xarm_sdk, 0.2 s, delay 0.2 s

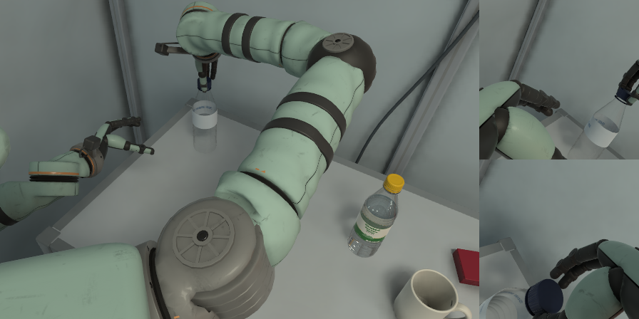R 621 -341 981, 0 0 -100, 90 -44 0, 40, tips 12 13 104, 20 67 105, 5 65 105. L 505 -180 948, 16 -94 -31, -98 -17 0, 81, tips 13 10 103, 18 -88 105, 3 -89 106. Camera -107 -184 1494, 66 -23 -72, -27 -96 5
right.set_servo_cartesian([620.5, -340.6, 981.3, -179.8, 0.1, 63.9])
right.set_gripper_position(422)
right.move_thumb(12.1, 13.3, 103.9)
right.move_index(20.3, 66.8, 105.4)
right.move_middle(5.3, 65.2, 104.9)
left.set_servo_cartesian([505.3, -179.7, 948.3, 179.3, -72.1, -79.3])
left.set_gripper_position(850)
left.move_thumb(12.6, 10.4, 103.3)
left.move_index(18.1, -87.9, 104.7)
left.move_middle(3.4, -89.1, 105.7)

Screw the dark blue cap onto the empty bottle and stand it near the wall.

right.set_servo_cartesian([620.9, -340.9, 998.9, -179.8, 0.1, 63.9])
right.set_gripper_position(632)
right.move_thumb(12.3, 2.7, 103.9)
right.move_index(20.3, 75.7, 105.4)
right.move_middle(5.4, 76.0, 105.0)
left.set_servo_cartesian([505.3, -179.7, 948.2, 179.3, -72.1, -79.3])
left.move_thumb(12.7, 10.2, 103.4)
left.move_index(18.1, -89.4, 104.5)
left.move_middle(3.6, -89.3, 105.8)
